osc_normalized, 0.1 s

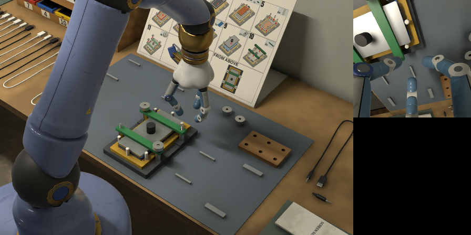R 484 9 97, -1 0 -100, 66 -75 0, 38, tips 0 -27 146, 23 14 147, -23 13 147. Base. Camera -268 -530 865, 60 47 -65, 63 -78 2

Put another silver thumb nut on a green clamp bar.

[0.116, -0.006, -0.013, -0.007, -0.001, 0.280, 0.47, 0.000, 0.000, 0.000, 0.000, 0.000, 0.000, 0.000, 0.000, 0.000, 0.000, 0.000, 0.000]
